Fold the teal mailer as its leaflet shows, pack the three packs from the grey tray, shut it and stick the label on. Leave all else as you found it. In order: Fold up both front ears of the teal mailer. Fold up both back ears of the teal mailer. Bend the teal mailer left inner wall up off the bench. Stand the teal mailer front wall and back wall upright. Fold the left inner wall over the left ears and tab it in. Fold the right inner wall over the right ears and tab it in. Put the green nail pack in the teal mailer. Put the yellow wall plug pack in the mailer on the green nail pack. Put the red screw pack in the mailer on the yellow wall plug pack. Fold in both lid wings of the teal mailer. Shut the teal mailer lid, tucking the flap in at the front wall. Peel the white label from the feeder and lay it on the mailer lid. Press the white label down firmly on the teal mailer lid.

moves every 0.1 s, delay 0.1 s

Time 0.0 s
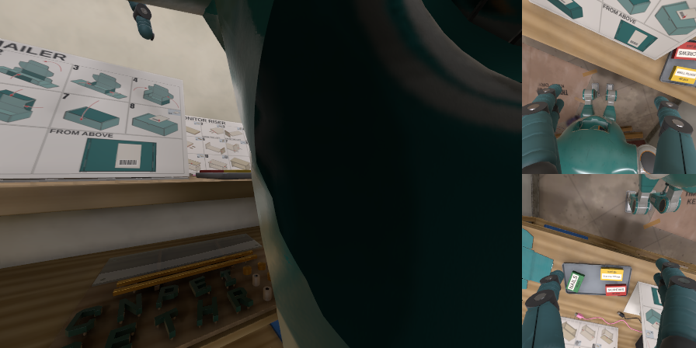C500 R516446333499600499432499427126t500425646i512574647m488574647e582418316 L447446301500600500568500574126t500575645i512426647m488426647e417416240 E452501

hold
R500498500e500502505 L500498500
R501492500e500503513 L501492499e499498503
R501486500e499498517 L501485499e499494504
R500481499e498491514 L501480500e501488503
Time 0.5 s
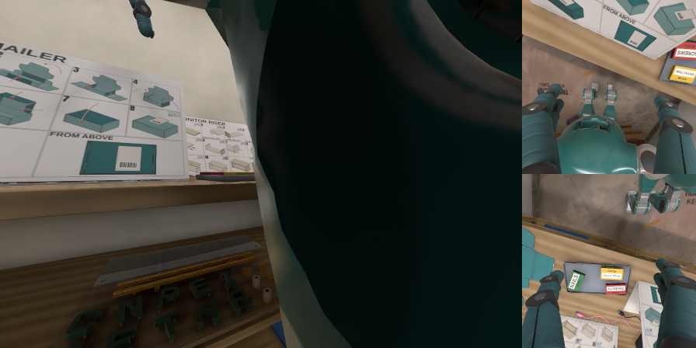C500 R516445333499600499432499426126t500425646i512574647m488574647e582421320 L448445300500600500568500574126t500575645i512426647m488426647e417417241 E452501

R500476499501500500500e497485509 L501476500e504485503
R500474500e498483505 L500475500e505484502
R500476500e498482502 L500476500500500501500e504483501
R500479500e500481501 L500479500e503483500
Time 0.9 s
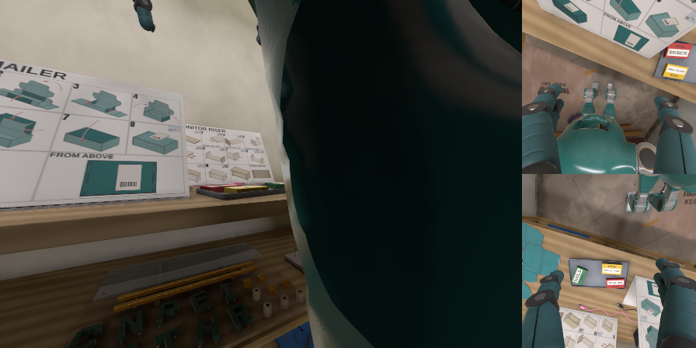C500 R516443333499600500432499426126t500425646i512574647m488574647e581422322 L448442300500600500568500574126t500575645i512426647m488426647e420419242 E452501

R500480500e501481500 L500480500e502482499
R500479500e500480500 L500479500e503480498
R500478500e500479499 L500478500e504479498
R500480500e501480499 L500479500e503479498
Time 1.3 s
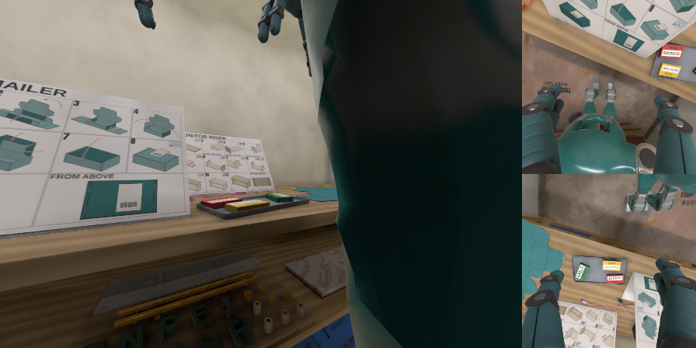C500 R517442332499600500432500426126t500425646i512574647m488574647e581423322 L449442299499600500568501574126t500575645i512426647m488426647e422420241 E452501

R500480500e501479499 L500480500e503479498
R500478500e501478498 L500479501e503478498
R499480501e501478499 L499481501e503479498
R499485501e502480500 L499486501e500482498
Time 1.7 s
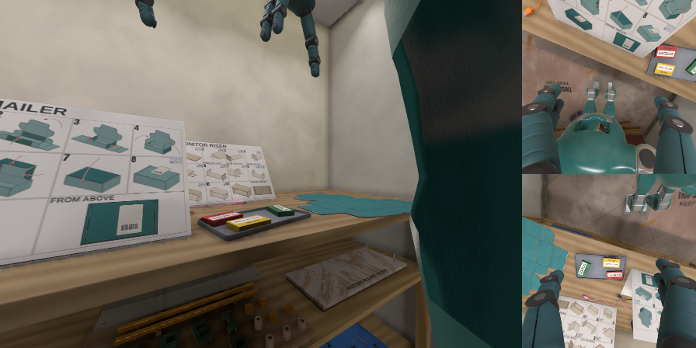C500 R518443332499600500432499426126t500425646i512574647m488574647e582422320 L449443299499600500568501574126t500575645i512426647m488426647e424419239 E452501

R499492501499500500500e501487501 L499492501500500499500e499489499
R498498501e500496502 L499498501e499497500
Le499501500
hold
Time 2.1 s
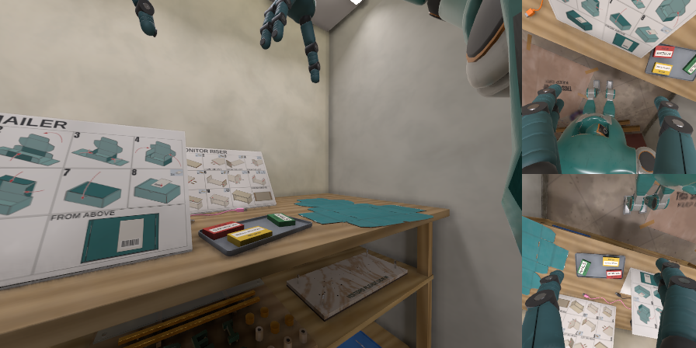C500 R518446332499600499432499426126t500425646i512574647m488574647e583423321 L449446299500600500568500574126t500575645i512426647m488426647e424421238 E452501

L501499499
hold
E509500
hold
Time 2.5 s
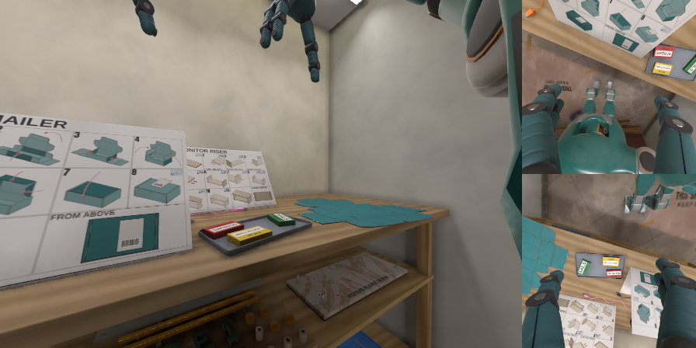C500 R519445331499600499432499427126t500425646i512574647m488574647e584423320 L450446299500600500568500573126t500575645i512426647m488426647e424421239 E453501

hold
L500499500
hold
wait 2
B500498498
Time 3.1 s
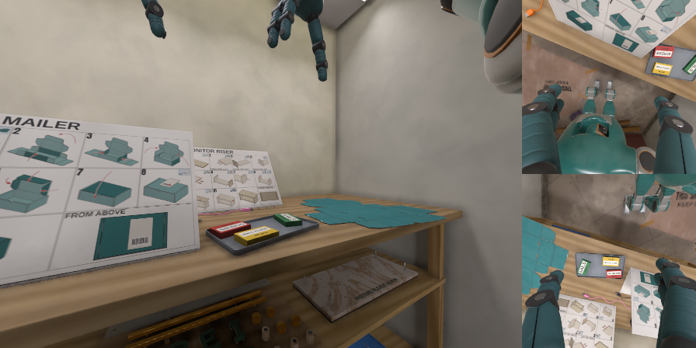C500 R521445331499600499430499429126t500425646i512574647m488574647e586423318 L452445300500600500570500571126t500575645i512426647m488426647e424421241 E454501

B501495495
B502491492
B503488489
B504485486
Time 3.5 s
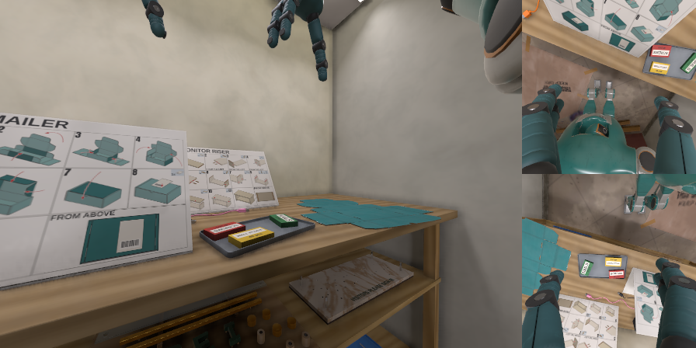C500 R521445331499600499430499429126t500425646i512574647m488574647e586423318 L452445300500600500570500571126t500575645i512426647m488426647e425421241 E454501

B504482483
B504480480
B505477478
R501500500 B505474476
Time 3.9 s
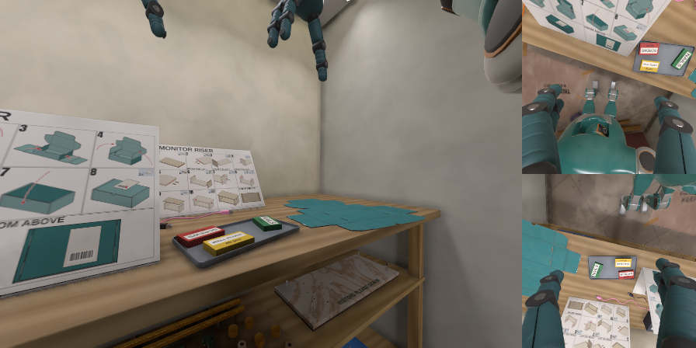C500 R521445331499600499430499429126t500425646i512574647m488574647e586423318 L452445300500600500570500571126t500575645i512426647m488426647e425421241 E454501

B506472474
B506470471
B507468469
B507467468
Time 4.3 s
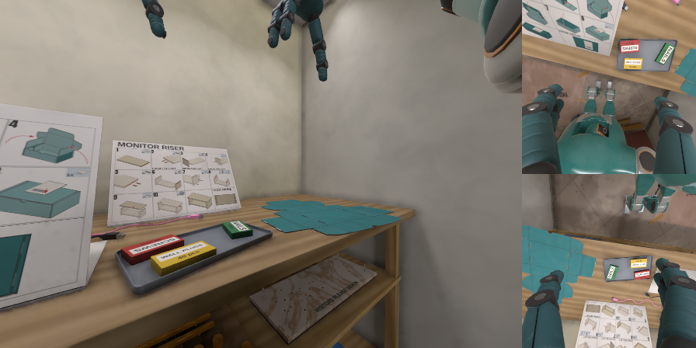C500 R521445331499600499430499429126t500425646i512574647m488574647e586423318 L452445300500600500570500571126t500575645i512426647m488426647e425421241 E454501

B507465467
B507463465
B508462464
B508462464
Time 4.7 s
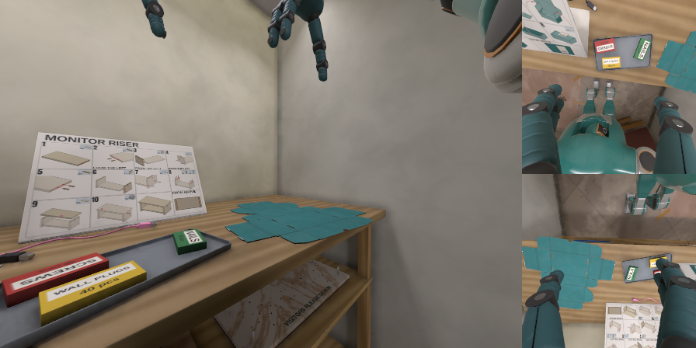C500 R521445331499600499430499429126t500425646i512574647m488574647e586423318 L452445300500600500570500571126t500575645i512426647m488426647e424421241 E454501

B508462464
B507462463
B507462463
B508461463
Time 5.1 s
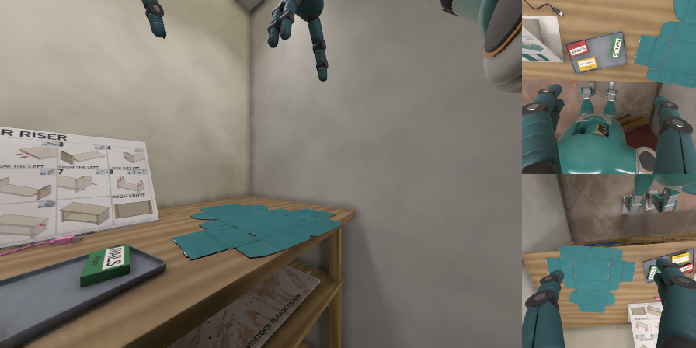C500 R521445331499600499430499429126t500425646i512574647m488574647e583423317 L452445300500600500570500571126t500575645i512426647m488426647e423421238 E454501

B508462465
B507463465
B507465466
B507467468
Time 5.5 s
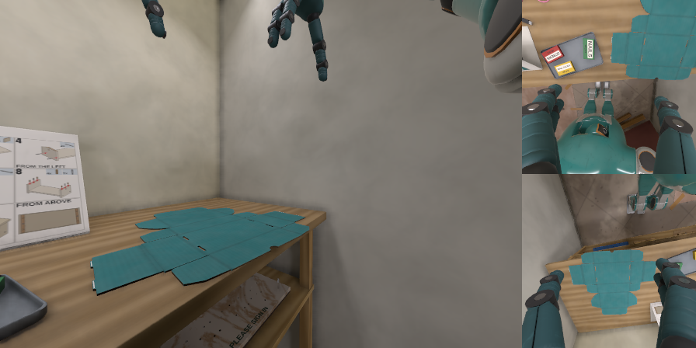C500 R521445331499600499430499429126t500425646i512574647m488574647e583423317 L452445300500600500570500571126t500575645i512426647m488426647e423421238 E454501

B507469470
B506470472
B506472473
B505474476
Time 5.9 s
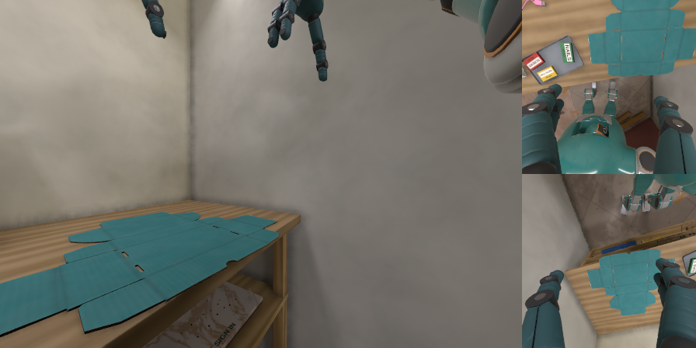C500 R521445331499600499430499429126t500425646i512574647m488574647e584423317 L452445301500600500570500571126t500575645i512426647m488426647e423421238 E454501

B505476478
B504479480
B504483483
B503486486
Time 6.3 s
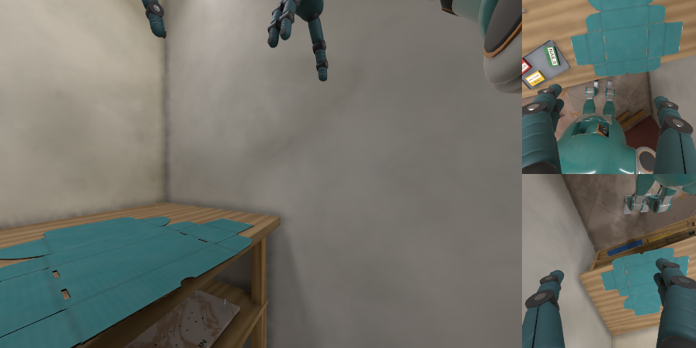C501 R521445331499600499430499429126t500425646i512574647m488574647e586423318 L452445301500600500570500571126t500575645i512426647m488426647e424421241 E454501

B503488489
B502491492
B501495495
hold
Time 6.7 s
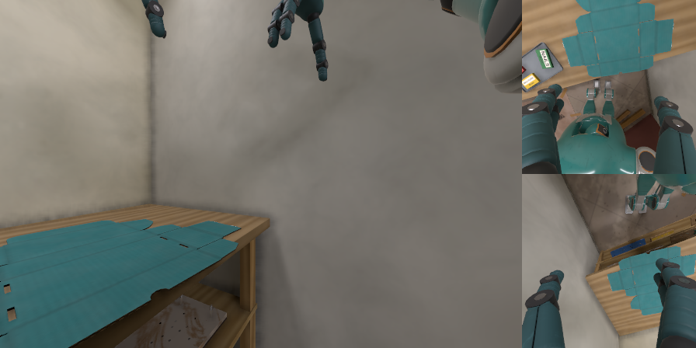C501 R521445331499600499430499429126t500425646i512574647m488574647e586423318 L452445301500600500570500571126t500575645i512426647m488426647e424421240 E454501

hold
hold
hold
hold
